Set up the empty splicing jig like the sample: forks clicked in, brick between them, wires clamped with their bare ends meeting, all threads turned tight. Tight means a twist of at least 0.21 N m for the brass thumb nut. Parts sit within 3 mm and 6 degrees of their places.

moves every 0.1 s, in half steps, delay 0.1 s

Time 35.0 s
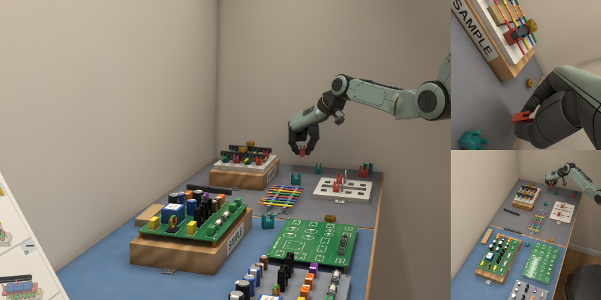C513 R566605725508591540402500520001t519542648i521572650m508553579r486549571e637551629

R543502455499506498500
R557502437499508498500m500501498r500501498
R558500436500508500500
R551500445500506500500m500501499r500502499
R540504460499506498500
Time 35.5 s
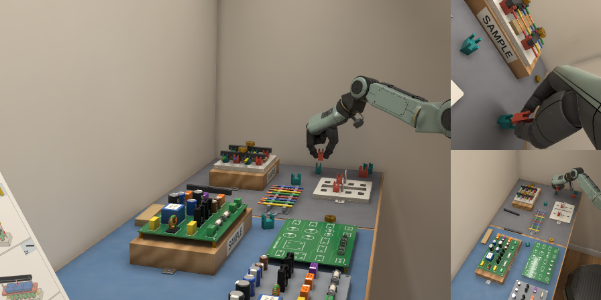C513 R580605709510591539403499526001t519542648i521572650m508554576r486551568e649561610

R530508471
R527522474499504498500
R525532473500506500500
R516532481
R506526492
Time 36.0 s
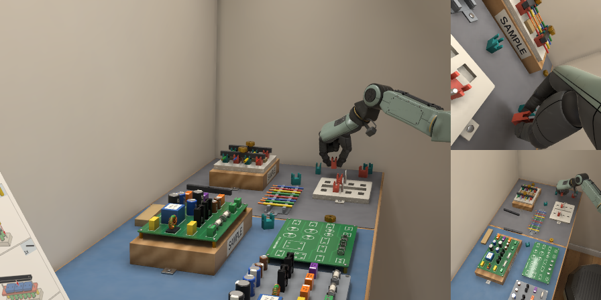C513 R587610702512591539405500530002t519542648i521572650m508554576r486552568e654563602

R500516500
R498510501
hold
hold
hold
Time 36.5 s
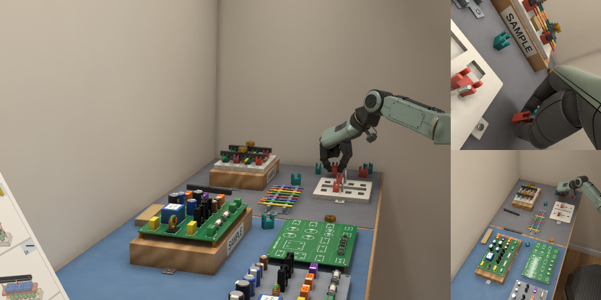C513 R587614702512591539405500530002t519542648i521572650m508554576r486552568e655564601

hold
R503506500501502504500
R506512500502504509500
R504516499501502507500
R502516499
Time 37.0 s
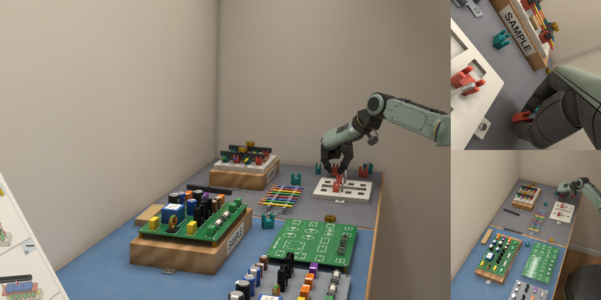C513 R588615702509592539405496532002t519542648i521572650m508554576r486552568e656564600

hold
R500504500
R500500500
hold
Rt502510497i502490497
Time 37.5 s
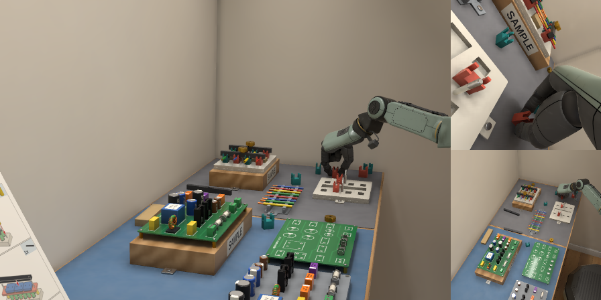C513 R588617701509592539405495531002t519542648i521572650m508554576r486552568e656564600

Rt501503499i501496499
R500502500t500499500i500501500
R500500500
hold
R500498500t500499500i500501500
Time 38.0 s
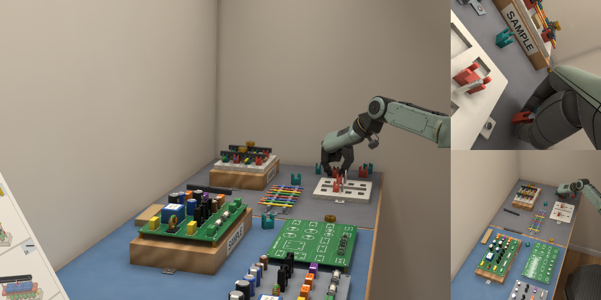C513 R588617701509592539405495531004t519541649i521574650m508554576r486552568e656564600

R500496500t500497500i499503500
R500484500t500492500i499507500m500499503r500498503
R500474500t500490500i499509500m500497505r500497507
R500472500t500491500m500499509r500497508
R500476500500502500500t500495500m500501506r500498508
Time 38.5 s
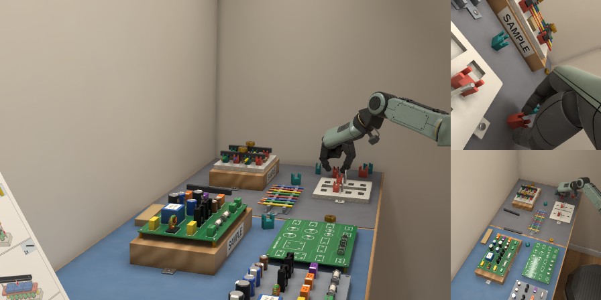C513 R588612701509592539405495531017t519531649i520582650m508552581r486549574e656564600

R498486501496516501500m500500504
R497492503491530502500m499500503r500500503
R497494503491536502500m499500503r500500502
R498496501493538504500
R498496501491536505500m500500503
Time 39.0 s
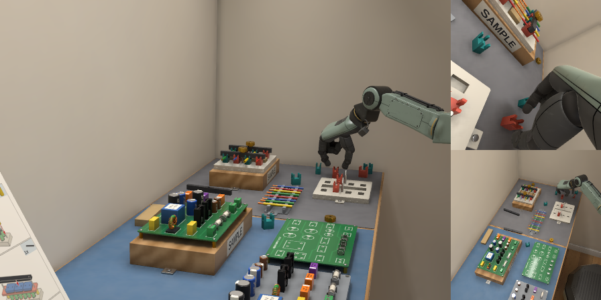C513 R588610702515594530417496555020t519529649i520584651m508552587r486548579e655564600

R498494501491536505500
R500494503494538505500m500500502
R500496503494538505500
R498496501492536507500
R500494503492536507500
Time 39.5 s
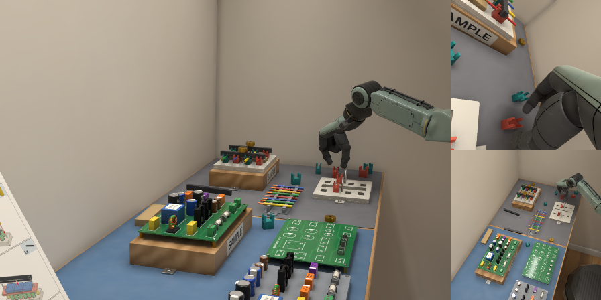C513 R588609702518597518439497579020t519529649i520584651m508552589r486548580e652563602

R500494503495536507500
R500494503495536507500
R501496502494536508500
R500496500497536508500
R501494502498536510500
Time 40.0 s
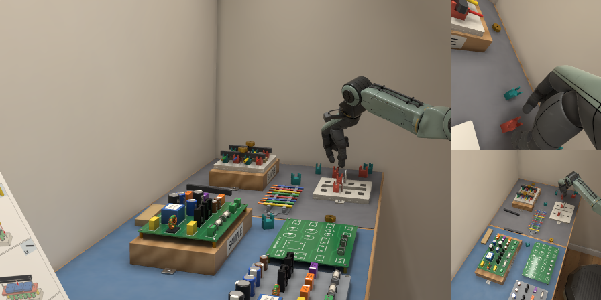C513 R588608702515599506470498595020t519529649i520584651m508552589r486548580e648562605

R501494502498536510500
R501496502497536508500
R501496502497536508500
R501496502499536508500
R500496500499536508500
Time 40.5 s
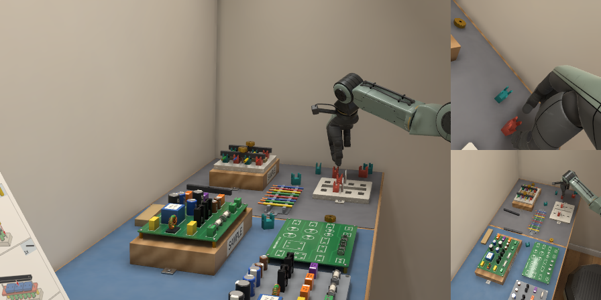C513 R588606702507600500505499600020t519529649i520584651m508552589r486548580e644561608

R500496500501528507500
R501496502501522504500
R500498500500518503500
R498500501500514503500
R500508500500508503500
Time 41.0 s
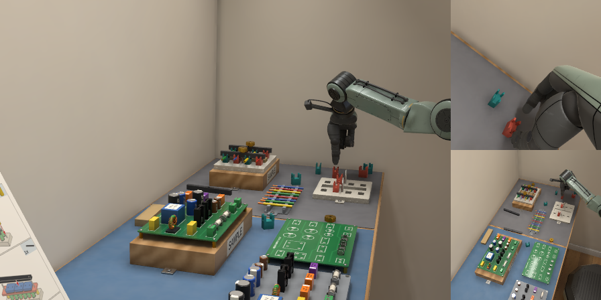C513 R588606702501600500529500596020t519529649i520584651m508552589r486548580e641559610

R500512500501504502500
hold
hold
hold
R501516502500502500500
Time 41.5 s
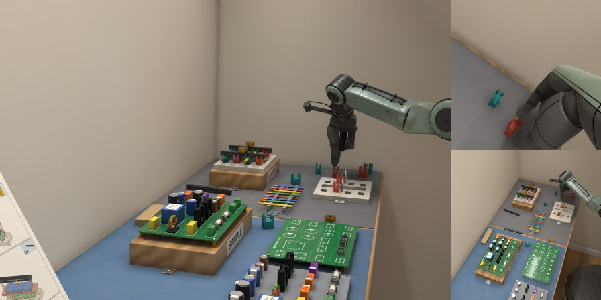C513 R588607702500600500532499595020t519529649i520584651m508552589r486548580e641559610

R503530503
R501534502500502500500
R500530500
R502518499
R502506499
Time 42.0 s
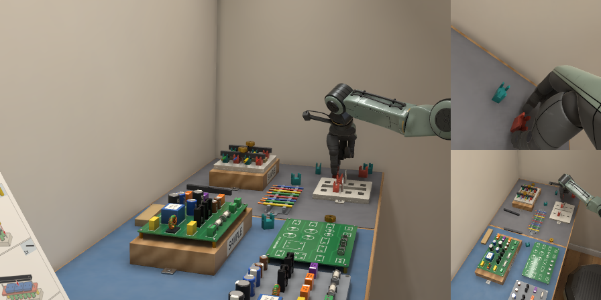C513 R588615703500600500533500594020t519529649i520584651m508552589r486548580e641559610

hold
hold
Rt500504500i500495500
Rt500505500i500493500
Rt500505500i500493500
Rt500504500i501493500
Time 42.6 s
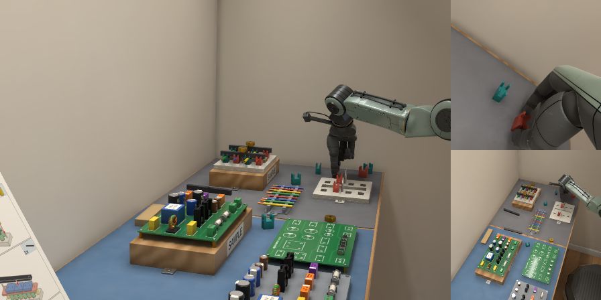C513 R588615702500600500533500594014t519533649i520579651m508552589r486548580e641559610

Rt500504500i501493500
Rt500501500i500497499
Rt501509498i501490497m500500499r500500498
Rt502518495i503482494m500500496r500500496
Rt503524492i504478492
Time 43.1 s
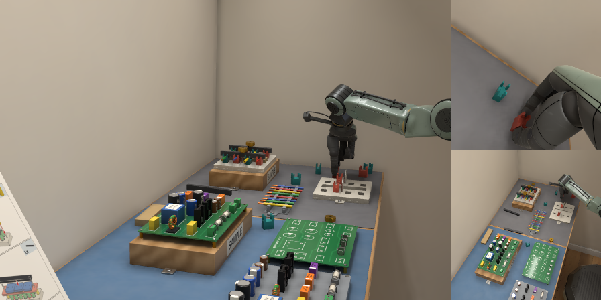C513 R588615702500600500533500594010t519534649i521574650m508553588r486548578e641559610

Rm500500496r500500496
R500492500t502524492i503477491m500500496r500500497
R500480500t502523493m500500496r500500497
R500462494i504477492m500500496r500501497
R503444482
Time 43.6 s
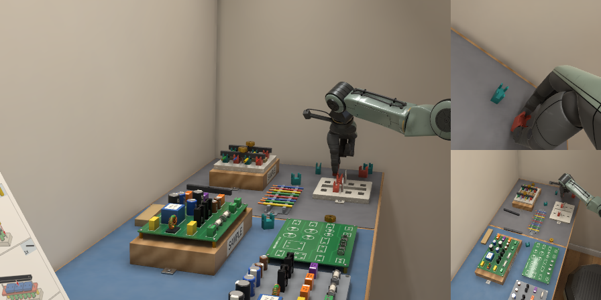C513 R588610702500600501533499594009t519535649i521574650m508553582r486549573e641560609

R505438464m500500496r500501497
R507446444
R508464432m500500497r500501497
R508482432m500501497
R507492441
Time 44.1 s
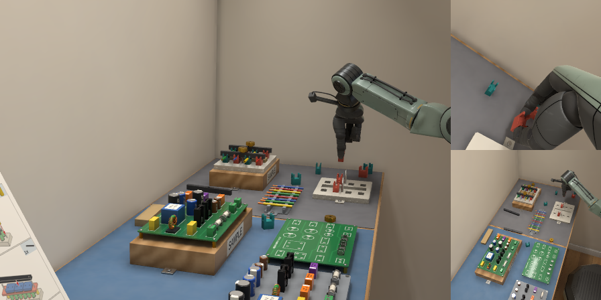C513 R590598687500600501533499594009t519535649i522574650m508553577r486550569e646562601

R506498452497498500500t503524493r500502499
R508502445
R510502426
R512500413
R512500413
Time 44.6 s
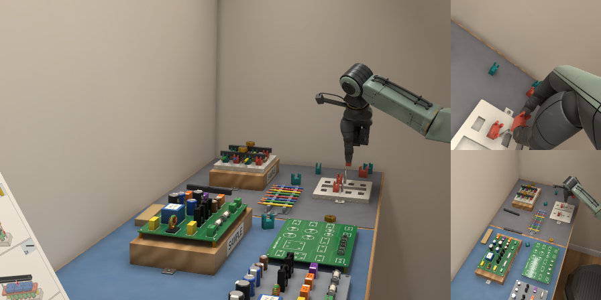C513 R592598671500600501532500595009t519536649i522574650m508554576r486552568e653564594

R509500428
R506502452
R504506459
R506514449
R507526447
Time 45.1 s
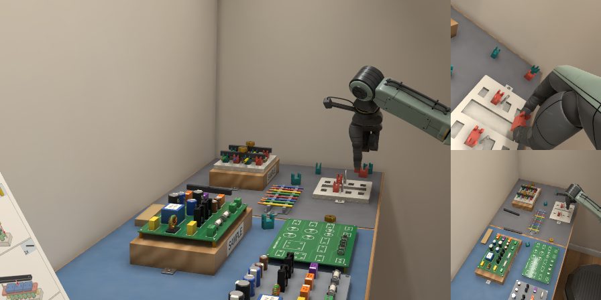C513 R594599655500600500532500595009t519536649i522574650m508554576r486552568e661566586

R506540458
R502542475500498500500
R501536489
R502522499t504523492
R500510500
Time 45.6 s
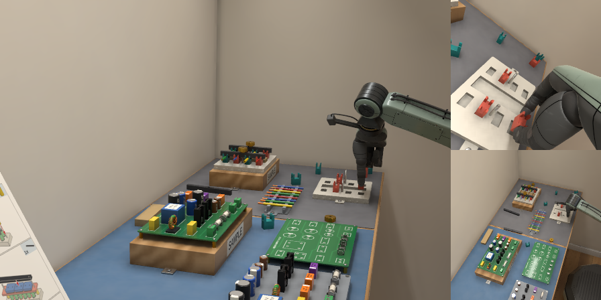C513 R595608647500600501531499595009t519536649i522574650m508554576r486552568e668566583

R500504500
hold
hold
R500506500
R502514499499502498500
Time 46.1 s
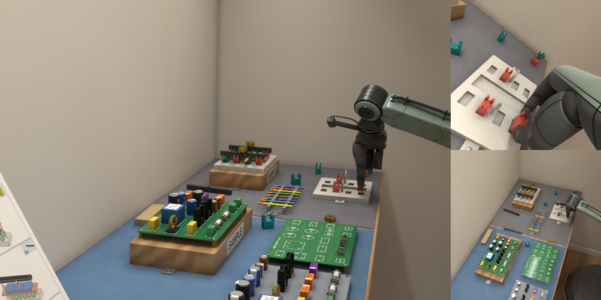C513 R595609647500600500531500595009t520536648i522574650m508554576r486552568e668566583

R503514500
R501508502
R501506502
R500506500
hold
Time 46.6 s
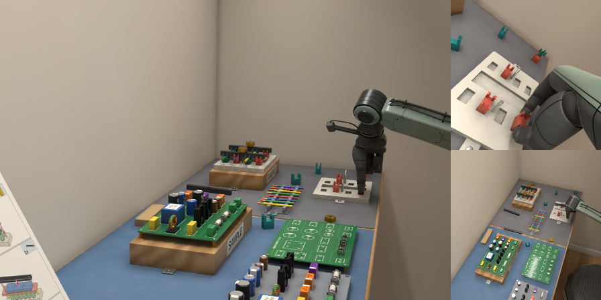C513 R596612647501600500532500595009t520536648i522574650m508554576r486552568e668566583

hold
hold
R500506500t504533488i505467486
R500510500t505536485i506464483
R500516500t505537485i506463483
R499522498
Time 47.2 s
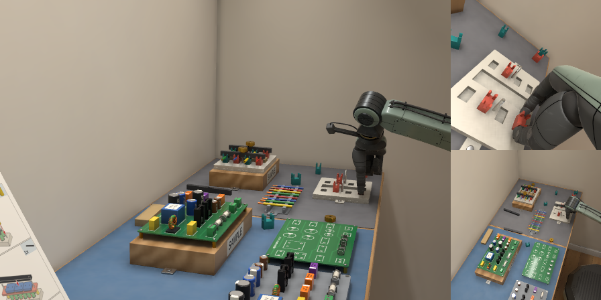C513 R596613647501600500532500595009t520536648i523574651m508554576r486552568e668566583

R500528500
R502536499t504537485i507462482
R502536499
R502532499
R502524499
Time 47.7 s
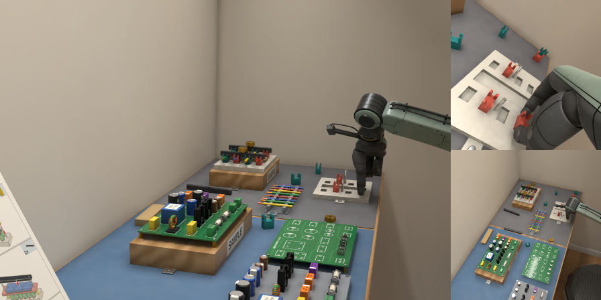C513 R596614647499600501532499595008t519536648i521574650m508554576r486552568e668565583

R502514499
R502508499
R502502499
R502502499
hold
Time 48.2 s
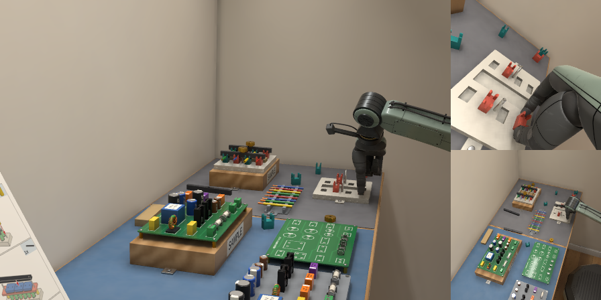C513 R596613647500600500532500595009t519536648i521574650m508554576r486552568e668566583

R502502499
hold
Rt503528490i505471488
Rt501510497i502490497
R500500500t499500500i499500500
Rt498499500i498501500
R500496500t499499500i499500500
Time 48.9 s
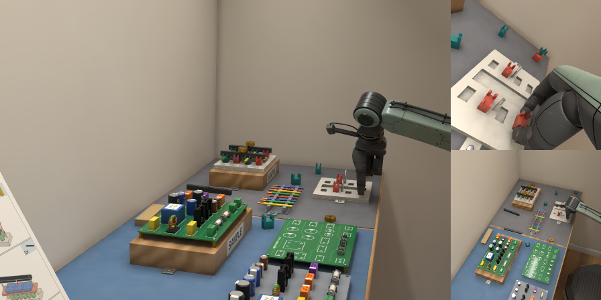C513 R596613647501600500532500595012t520534649i521576651m508554576r486552568e668566583

R502482499i500500499
R500468500500498500500t500498499i499502499
R501460507500488500500t500494500i499507499m500499503r500498503
R505460515500476500500i498508500m500499505r500497507
R508468528500470500500t500497500i499505500m500497507r500497508
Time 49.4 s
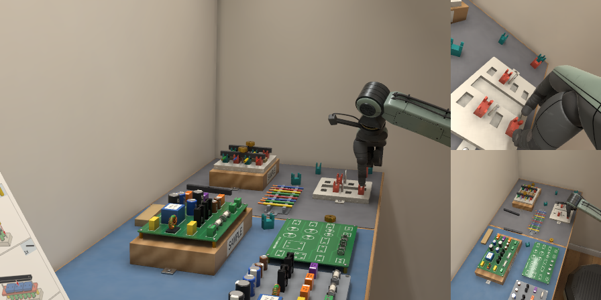C513 R596606648501600500526500597017t519530648i521580650m508553577r486551569e669566583

R509478537500472500500m500499509r500498508
R507490536501478502500m500498505
R508498530501480502500m500500503r500500504
R509500535500478500500t500500501m500500503
R511500546500472500500
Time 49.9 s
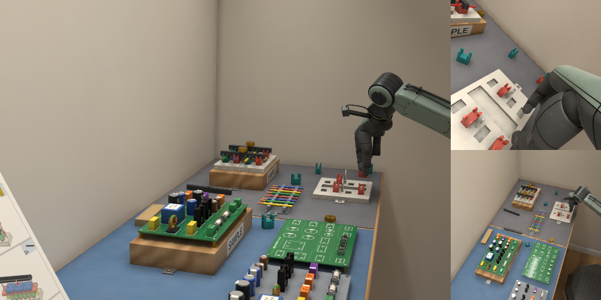C513 R598602657500600500502500600019t519529648i520584650m508551586r486548579e671565580

R513500555503466500500
R514500559503464500500m500501502
R516500561501464502500
R516500561501464502500m500501501
R516500561501462502500m500501501
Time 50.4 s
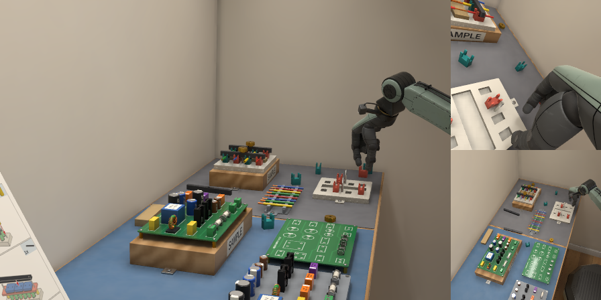C513 R602602674500600500466500594020t519529649i520584650m508551589r486549580e668566581

R516500561500462500500
R516500561500464500500
R514498562503464500500
R515498563503462500500
R516500561500462500500
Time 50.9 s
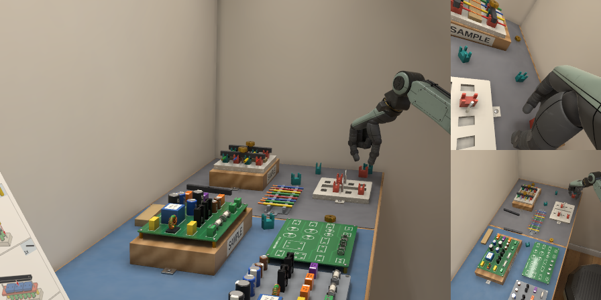C513 R606602691500600500435500576020t519529649i520584650m508552590r486549580e661565594

R514500556500466500500
R512500550500470500500
R510500536500476500500
R507502526502482499500
R507510523502484499500
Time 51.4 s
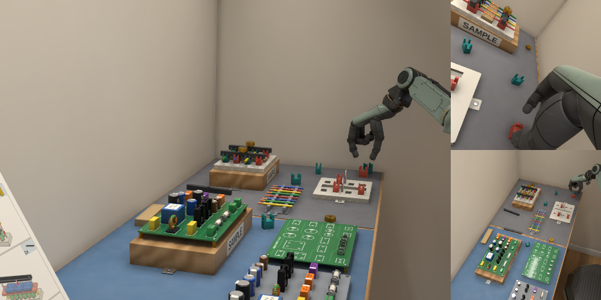C513 R609602703500600500418500557020t519529649i520584650m508552590r486549580e659563607

R506516522500482500500
R505520515500486500500
R502520506500492500500
R500512500
hold
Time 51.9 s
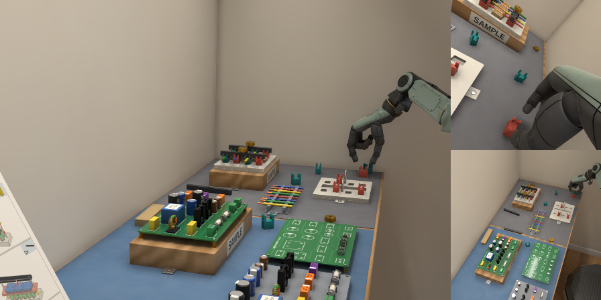C513 R610607707500600500411500546020t519529649i520584650m508552590r486549580e659561614

hold
hold
R500516500
R499530498500498500500
R499534498
